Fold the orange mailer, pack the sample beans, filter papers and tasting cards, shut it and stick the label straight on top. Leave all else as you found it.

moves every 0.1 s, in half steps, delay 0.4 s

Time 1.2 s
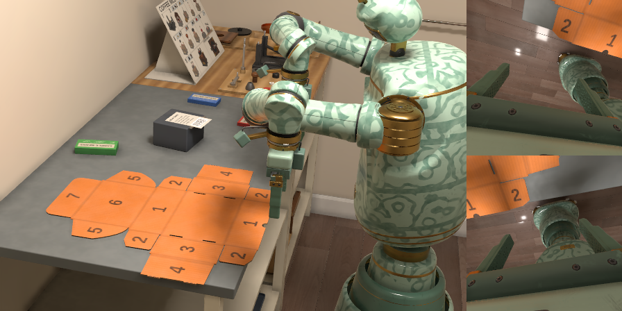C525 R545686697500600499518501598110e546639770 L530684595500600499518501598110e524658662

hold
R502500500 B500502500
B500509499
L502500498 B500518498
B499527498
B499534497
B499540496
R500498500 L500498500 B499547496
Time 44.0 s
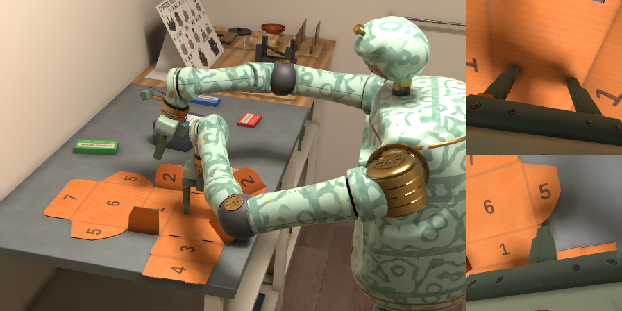C525 R458710690472596506522500597000e538663717 L494727652501600500597499478084e512687584

R521496496500500498500
R523488494499500494500
R526484493
R526480493499498496500
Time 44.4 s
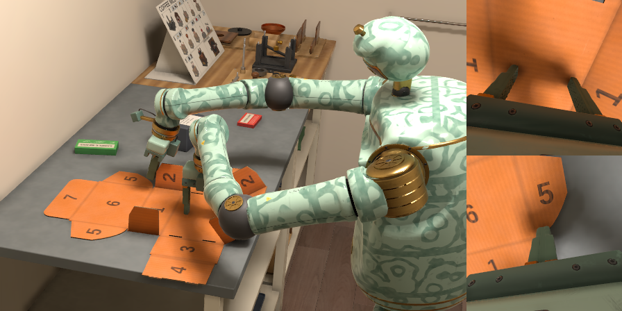C525 R457720690475597505523500597000e538667716 L494727652501600500597499478084e512687584

R532472490500498500500
R537466487500500502500
R545466486499500504500
R550472485501498506500
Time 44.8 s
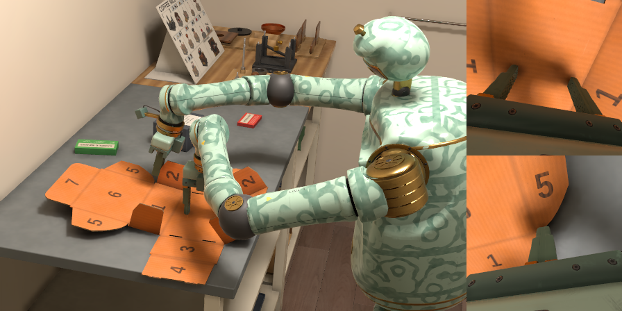C525 R461716690476597506523500597000e539665720 L494727652501600500597499477084e512687584

R556482484501498506500
R556490484499498504500
R556500484499498504500
R552508485501498504500
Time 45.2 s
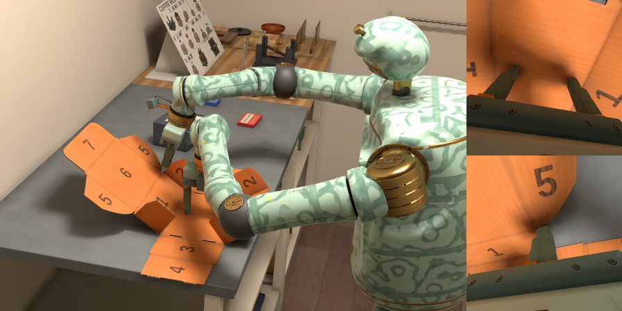C525 R469709688472596507523500597000e543661728 L494727652501600500597499477084e512687584

R545510488501500504500
R532508492500500502500
R517510495500500500500
R507512497
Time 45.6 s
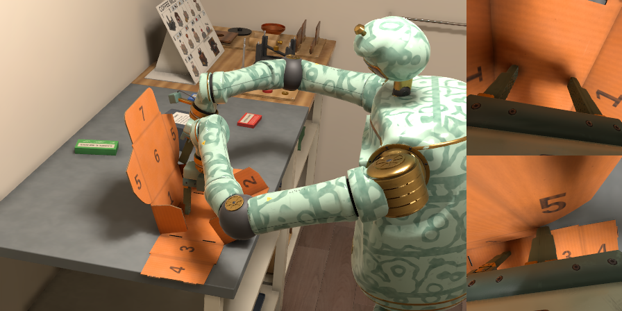C525 R480705685466594508523500597000e548660735 L494727652501600500597499477084e512687584

R502514498
R502512498
hold
hold
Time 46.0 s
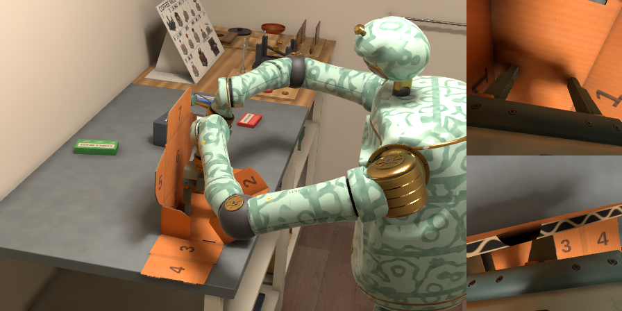C525 R486706684463592509523500597000e549659737 L494727652501600500597499477084e512687584

R502514498 L501500496501498504507
R502516498 L503472494502498509500
L510434492504498513500
L515408485503498515500
L524412468505498519500e481440458
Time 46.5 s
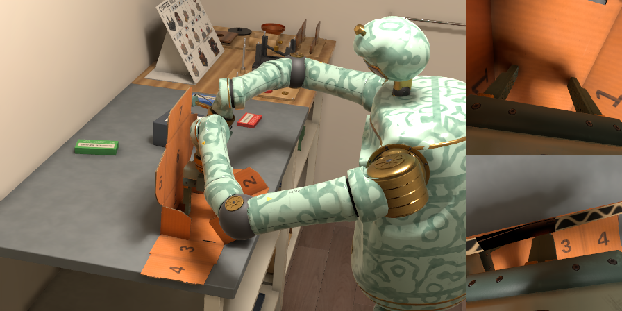C525 R486706684462592508523500597000e550660738 L494727652501600500597499477084e511687584

L534428451506498522500
L545452433505500525500
L551472424505500525500
L552484418505500525500
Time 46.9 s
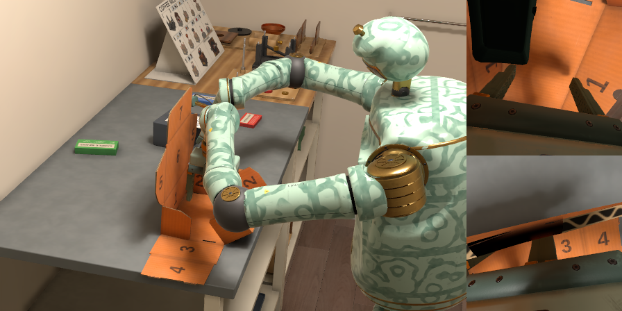C525 R486706684463592508523501597000e550660738 L497713650491600503597510478091e507676578

L546494415504498523500e508484424
L528522416503498517500
L504544425
L477528459497500495500
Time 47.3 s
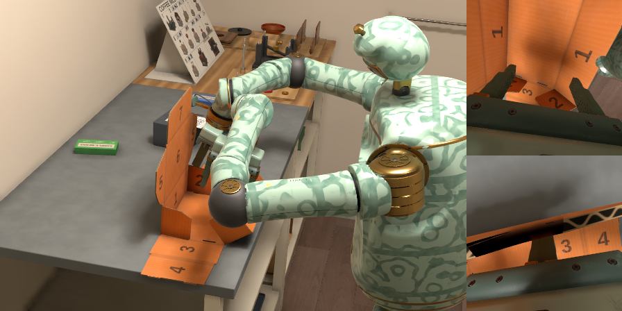C525 R486707684463592508523501597000e550659738 L506703636472596508593529479091e507668562

L457498492496500489500
L449484511495500485500
L449484511495500483500e495496515
L445490512495500483500e494504521
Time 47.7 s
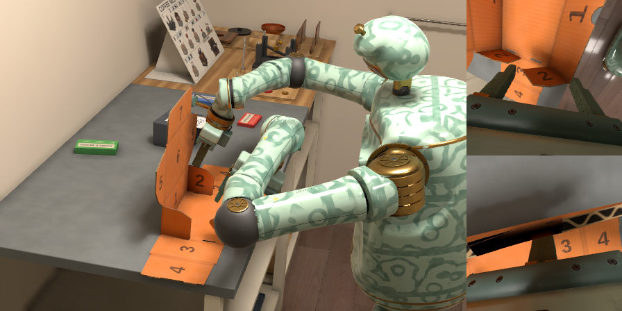C525 R486706684463592508523500597000e550659738 L509708619463593509590538480091e511674547

L443498512495500483500
L447506512495500483500
L451512511497498483500
L464516509497498485500
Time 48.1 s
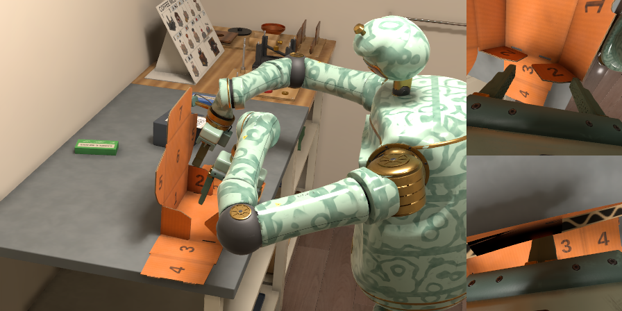C525 R486706684463592508523501597000e550659737 L500705621474596506594527479091e510673549

L472518507497500485500
L483518505497500485500
L493518503497500485500
L498514500498500491500
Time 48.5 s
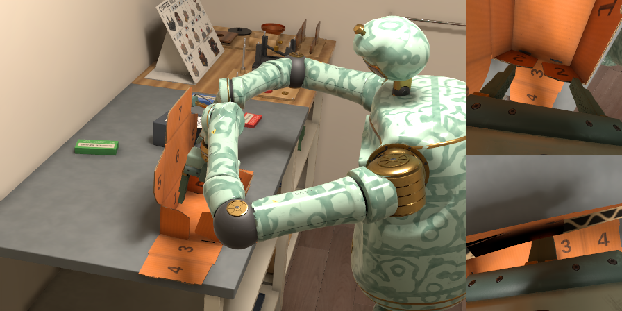C525 R486706684463592508523501597000e550659737 L490706623488599503597513479091e509673555

hold
hold
L498512500499500504485
R504510501 L498514500
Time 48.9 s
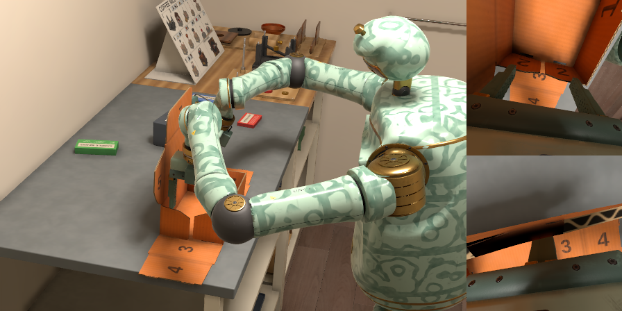C525 R486707684463592508523501597000e550659737 L487708624501600501598499478091e508672558

R515492507500500492500 L500516500
R527474517498500487500 L498516500
R538478548495500481500
R545500576494500477500
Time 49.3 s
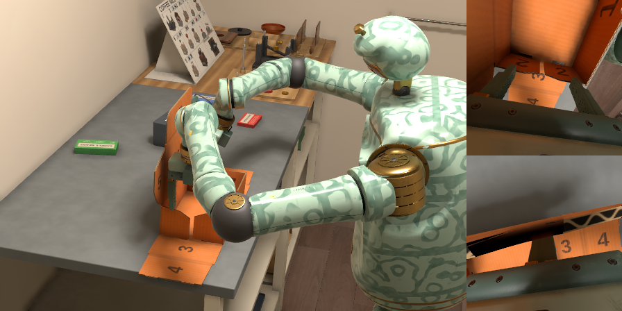C525 R486706684463592508523501597000e550659738 L487708624501600500598499478077e508673558

R548524592495500475500
R546536592495500475500
R545540594495500473500
R543542594495500475500
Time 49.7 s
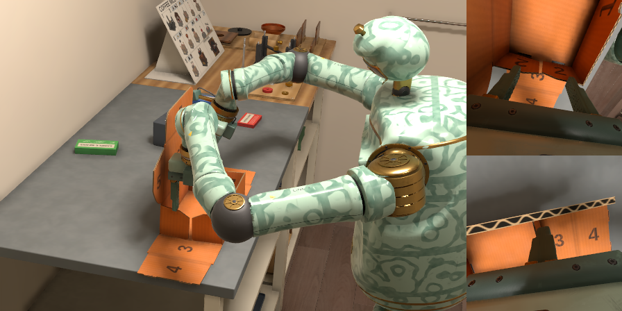C525 R492703691472596506523500597000e556656744 L487708624501600501598499478077e508673558

R542548589496502477500
R539552583497502481500
R529558560498500489500
R518558536
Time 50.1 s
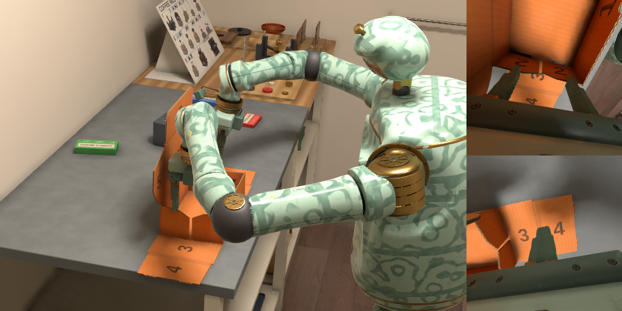C525 R502710710490599502523500597000e567660754 L487708624501600500598499478077e508673558

R505544515
R499528504
R498512500
hold
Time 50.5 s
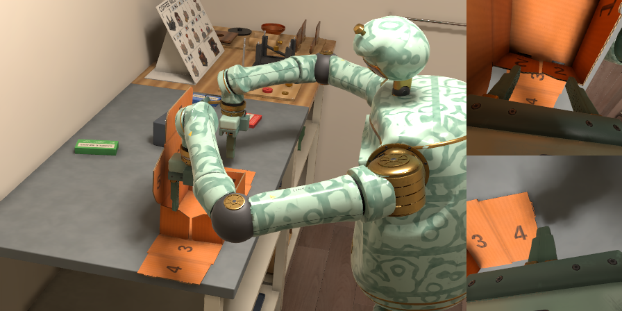C525 R509722726500600499523501597000e575665758 L487708624501600500598499478077e508673558

hold
R500506478500502498500 L498520500
R501502460500504498500 L498522500
R501502460 L498524500
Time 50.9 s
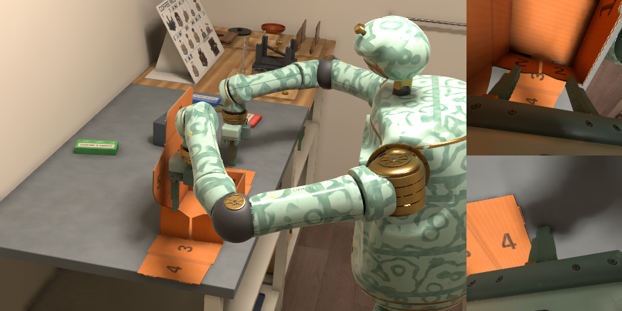C525 R510726727500600500523500597000e575666758 L487708624501600500598499478076e508673558

R499500482
hold
hold
R498500489
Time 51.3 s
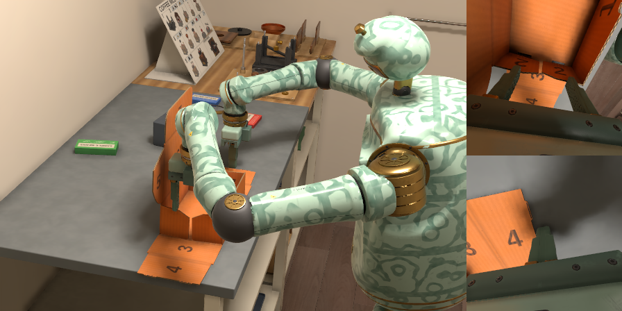C525 R510726722500600500525500597000e573666757 L487708624501600500597499478076e508673558

R496500487 L498522500
hold
hold
R496496487
R496494487 L498524502
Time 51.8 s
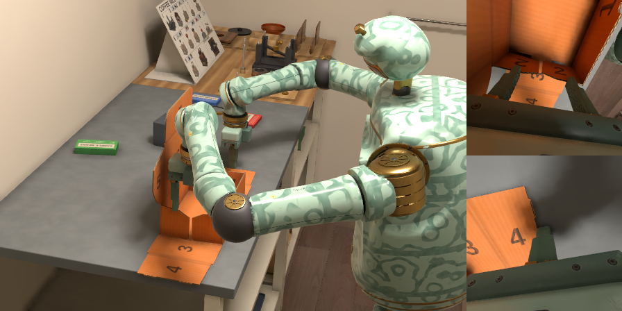C525 R510726722500600501525499597000e573666757 L487708624501600500597499478076e508673558

R496488487
R496486487494500501500
R497480485483500503500
R497476485472500507500
R495470483466500508500
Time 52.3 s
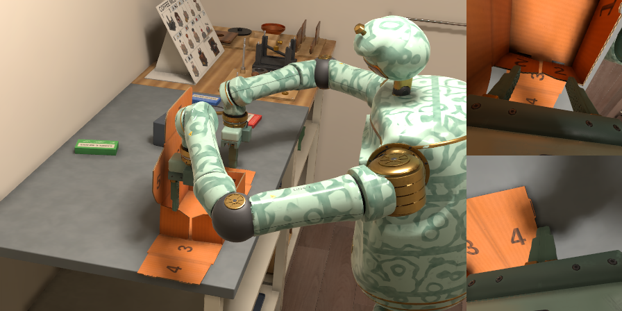C525 R510725722501600501525499597000e572666757 L487708624501600500597499478077e508673558

R495466483464500507500
R494460478466500508500 L498524500
R492456478468500506500
R491450474473500505500
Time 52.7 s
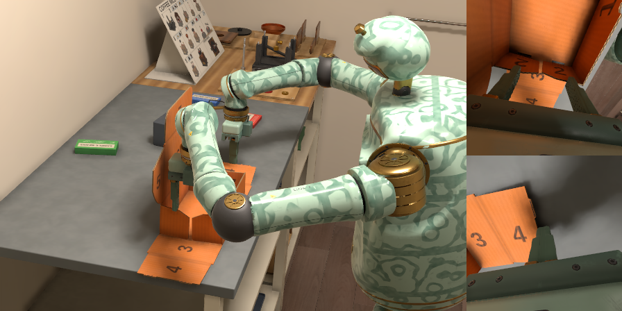C525 R510721721497599489525511596000e577665759 L487708624501600500597499478077e508673558

R489446470478500506500
R489446463485500505500
R487450461
R485458459
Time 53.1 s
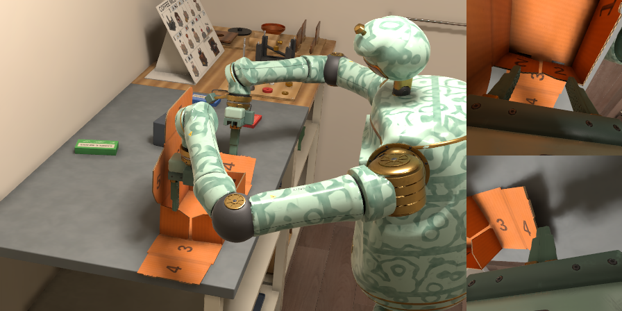C525 R509712718492594467524534591000e581664761 L487708624501600500597499477076e508673558

R485464459498500500500
R486470455494500501500
R485476448487500504500
R482488442477500506500
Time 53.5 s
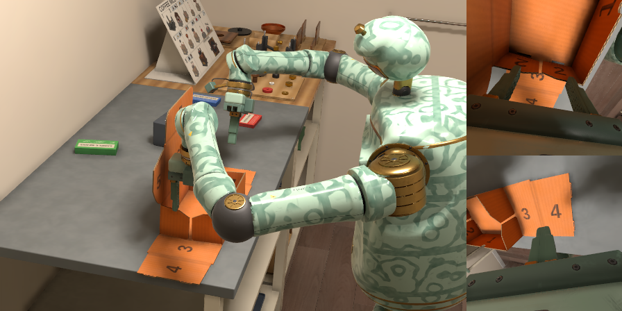C525 R508701710490591459523542588000e578662760 L487708624502600500597499477076e508673558

R481496439466500508500
R484506444464500509500
R486510453466500510500
R491508472478500506500
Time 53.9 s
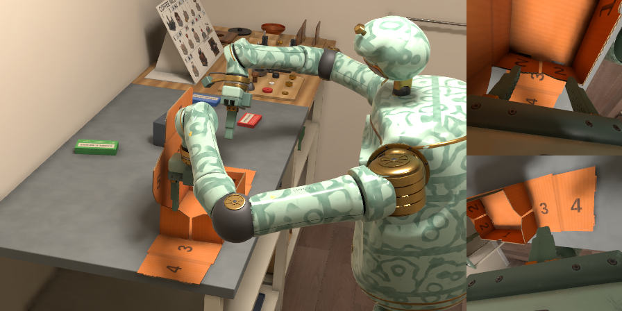C525 R505695700488588453522548585000e574662758 L487708624502600500597499477076e508673558

R494502489
R496500497498500500500
hold
R499502504
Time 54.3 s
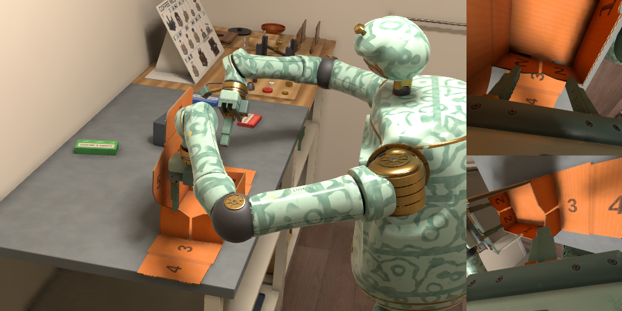C525 R502696689483573434518568571000e575669758 L487708624502600500597499478076e508673558

R504504523
R510506547498500500500
R513508572
R516512586
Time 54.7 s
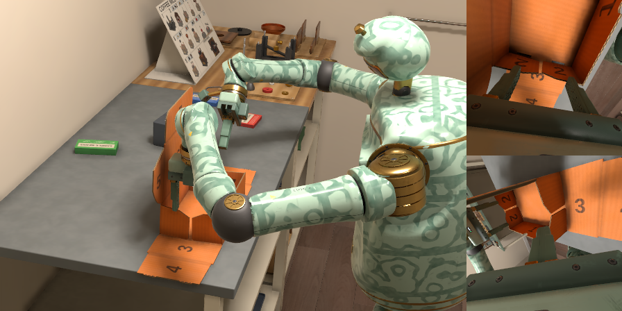C525 R502696689483572433518570570000e575669758 L487708624502600500597499478076e508673558

R518518591498498500500
R520524589
R517538583
R517554574
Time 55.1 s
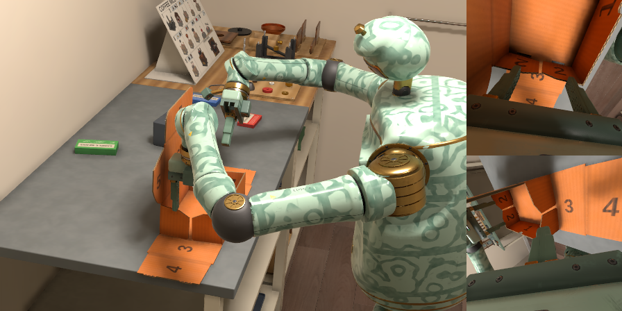C525 R505697700483571432518570569000e583669761 L487708624502600500597499478076e508673558

R512572555
R507580536
R503576515
R500562502
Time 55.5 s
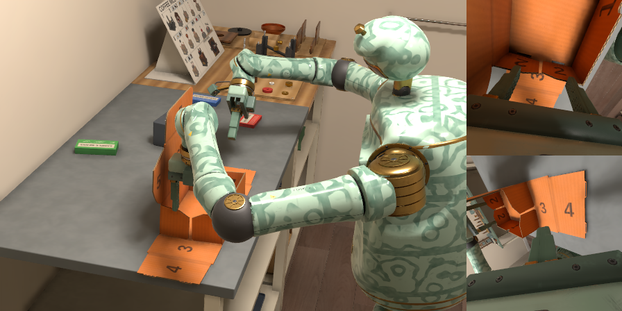C525 R509703719483570431517571568000e591670764 L487708624502600500597499478076e508673558

R496536497
R496514497
hold
R498500500
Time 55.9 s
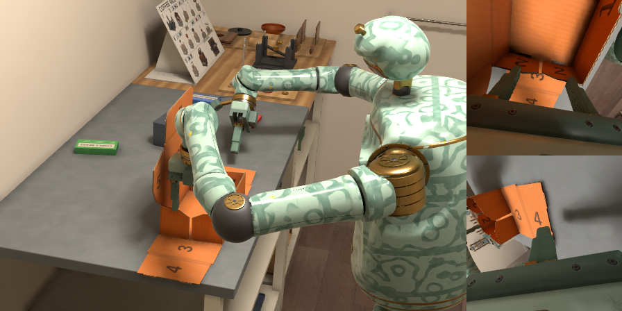C525 R511720725484571431517571568000e592675763 L487708624502600500597499478076e508673558

hold
R498500502509500498500
R498500502519500495500
R498500502530500493500
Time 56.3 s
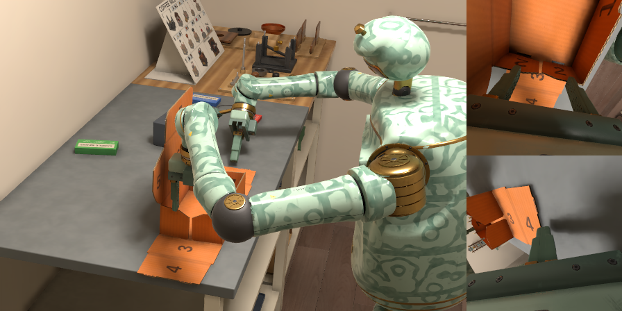C525 R510722725483571431517571569000e592676763 L487708624502600500597499478076e508673558

R498500502536500491500
R498500502538500491500
R498500502538500491500
R498500502539500489500
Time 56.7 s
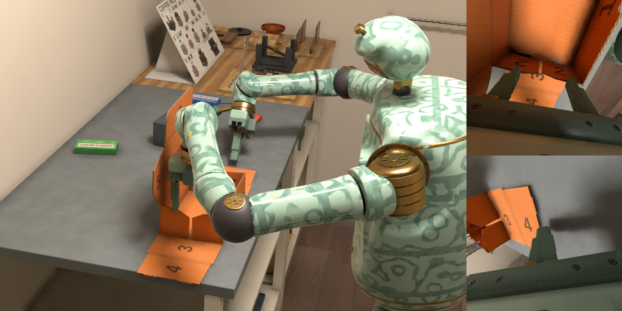C525 R510722725485579441519561577000e590674763 L487708624502600500597499478076e508673558

R498500502539500489500
R498502502538500491500
R498504502536500491500
R498512500534498490500
